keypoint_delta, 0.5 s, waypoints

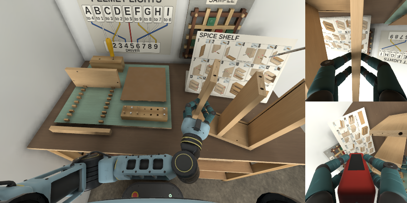R 401 108 248, -1 70 71, -50 61 -61, 29, tips 19 -22 129, 19 23 130, -19 26 130, -19 -25 130. L 174 368 268, 39 0 92, -92 0 39, 10, tips 18 13 130, 19 -14 130, -19 -14 130, -19 13 130. Base. Head 0 52. Camera 517, 0 79 62, 100 0 0

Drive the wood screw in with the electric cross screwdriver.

R500499500493509492507491510t499536480i503448457m503446455r503554456 L499499500483499507520499490t500512500i500489500m500489500r500513501 B500500500 E499500
